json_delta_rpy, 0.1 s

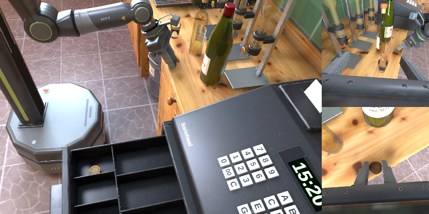R 589 -278 25, 51 -18 -84, -33 -94 0, 27. L 603 5 173, 46 -83 -31, -88 -47 -7, 110. Camera 444 -969 631, 10 63 -77, 99 -10 5

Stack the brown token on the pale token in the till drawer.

{"right": {"position": {"x": 0.0, "y": -0.5, "z": 12.4}, "rotation": {"roll": -0.6, "pitch": -1.5, "yaw": -2.9}, "grip": 0.00}}
